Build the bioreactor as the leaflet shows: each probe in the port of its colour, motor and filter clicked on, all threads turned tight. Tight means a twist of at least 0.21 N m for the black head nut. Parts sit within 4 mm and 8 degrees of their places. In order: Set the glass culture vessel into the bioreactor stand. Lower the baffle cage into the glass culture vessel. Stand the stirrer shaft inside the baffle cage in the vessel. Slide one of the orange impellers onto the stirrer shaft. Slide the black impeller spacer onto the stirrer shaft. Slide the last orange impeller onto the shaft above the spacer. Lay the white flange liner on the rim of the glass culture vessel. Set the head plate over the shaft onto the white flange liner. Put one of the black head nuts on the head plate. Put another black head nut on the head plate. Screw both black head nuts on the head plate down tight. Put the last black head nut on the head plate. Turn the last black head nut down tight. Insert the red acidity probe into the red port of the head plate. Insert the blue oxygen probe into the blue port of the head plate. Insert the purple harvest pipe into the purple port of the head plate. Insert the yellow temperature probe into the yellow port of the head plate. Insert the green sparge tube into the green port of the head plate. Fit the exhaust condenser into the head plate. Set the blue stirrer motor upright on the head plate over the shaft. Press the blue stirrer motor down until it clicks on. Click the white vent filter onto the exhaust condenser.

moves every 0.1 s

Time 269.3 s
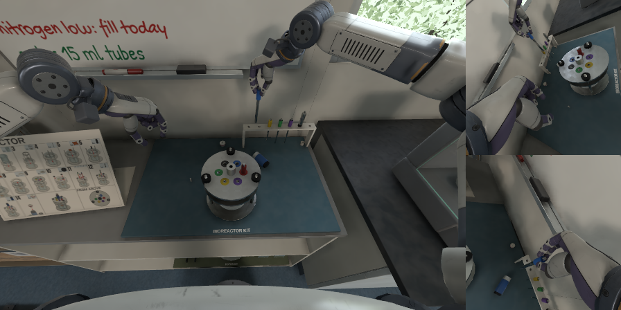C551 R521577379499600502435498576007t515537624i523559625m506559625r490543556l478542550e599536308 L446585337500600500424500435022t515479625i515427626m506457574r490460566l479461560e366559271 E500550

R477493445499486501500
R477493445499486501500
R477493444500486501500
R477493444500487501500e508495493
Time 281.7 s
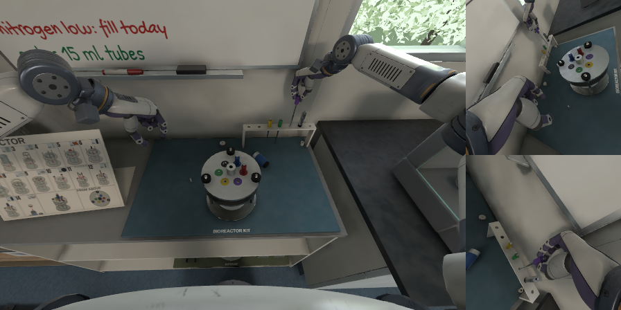C551 R563592401500600501449499586007t515536624i524559625m506556625r490542556l478542551e606546304 L446585337500600500424500435022t515479625i515427626m506457574r490460566l479461560e366559271 E500550

R487461483499492500500
R479468471499487500500
R472476461500483500500
R467483454500480500500
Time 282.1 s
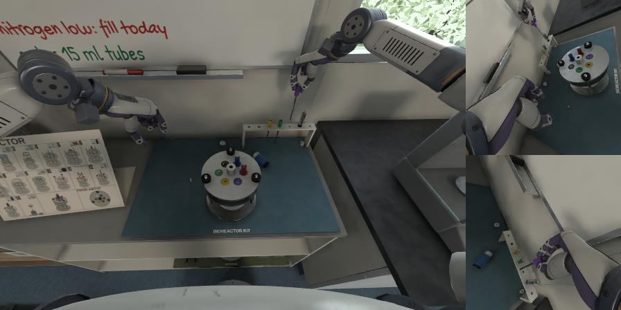C551 R556580391500600501436499577007t515536624i524559625m506556625r490542556l478542551e610541301 L446585337500600500424500435022t515479625i515427626m506457574r490460566l479461560e366559271 E500550

R464485452500479500500e511495490
R464486452499479501500e508494492
R465485453499479501500e506493493
R464486452499479501500
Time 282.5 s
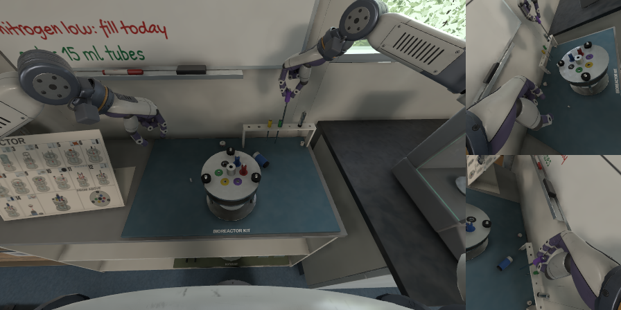C551 R542574373500600501418499557007t515536624i524559625m506556625r490542556l478542551e613539298 L446585337500600500424500435022t515479625i515427626m506457574r490460566l479461560e366559271 E500550

R464485452499479501500
R465486452499479501500
R465485453499479500500
R464486452500478500500i498490496
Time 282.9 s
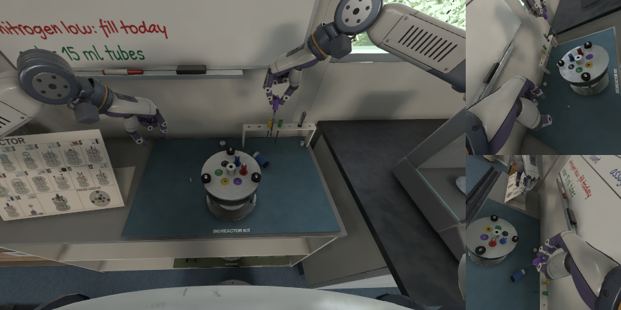C551 R529568355499600501405499532007t515536624i524559625m506556625r490542556l478542551e613538298 L446585337500600500424500435022t515479625i515427626m506457574r490460566l479461560e366559271 E500550

R464485452500479501500e491492506
R464486452499479501500e488490508
R464485453499479501500
R465488453499479500500
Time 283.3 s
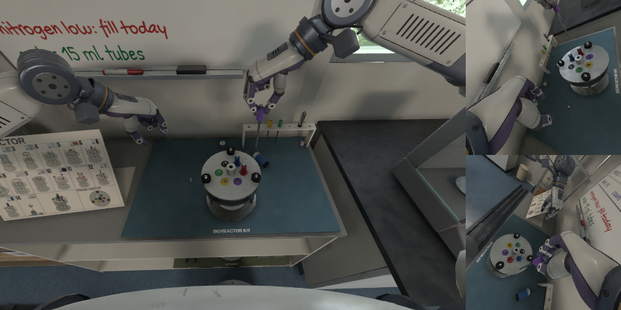C550 R515563337499600501400499505007t515536624i524559625m506556625r490542556l478542551e609535300 L446585337500600500424500435022t515479625i515427626m506457574r490460566l479461560e366559271 E500550

R467493455499480500500
R473504464499484500500
R482518476500489501500
R492530489e499512503
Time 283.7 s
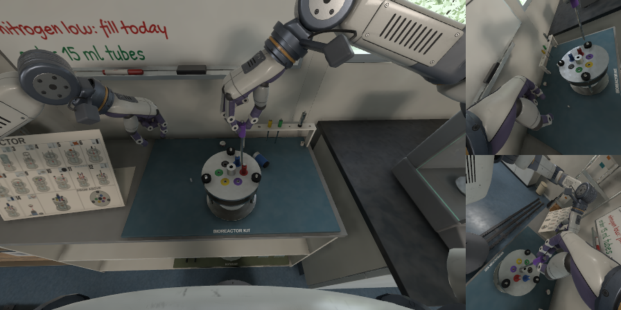C550 R505563322499600500401499483007t515536624i524559625m506556625r490542556l478542551e604536305 L446585337500600500424500435022t515479625i515427626m506457574r490460566l479461560e367559271 E500550

R498537496e504514500
R500536500
R500534500
R500526500
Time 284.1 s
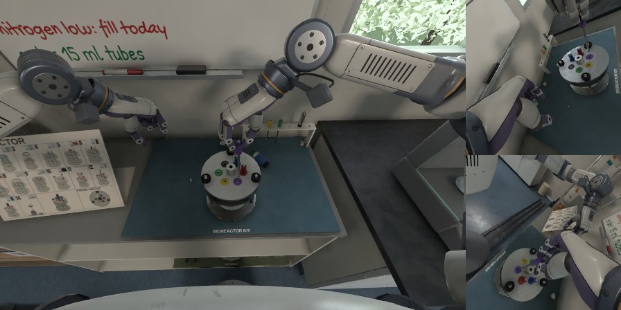C551 R504577321498600500402498482007t515536624i524559625m506556625r490542556l478542551e605542305 L446585337500600500424500435022t515479625i515427626m506457574r490460566l479461560e366559271 E500550

R500515500
R500504500500500500500
hold
R500499500
R500500501
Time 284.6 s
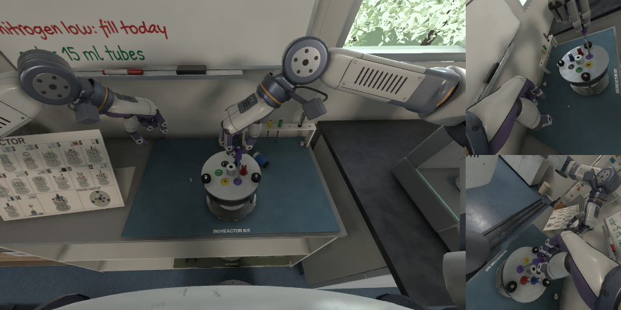C551 R504581321498600500402498482007t515536624i524559625m506556625r490542556l478542551e605544305 L446585337500600500424500435022t515479625i515427626m506457574r490460566l479461560e366559271 E500550

R501503502500500501500
R501506502500500502500
R501508502
R501508501
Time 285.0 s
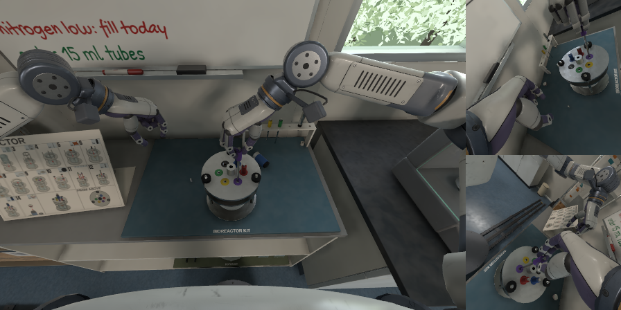C551 R504582322496600500402496482007t515536624i524559625m506556625r490542556l478542551e606545305 L446585337500600500424500435022t515479625i515427626m506457574r490460566l479461560e366559271 E500550

R500506500
hold
hold
Rt500515494m500495498
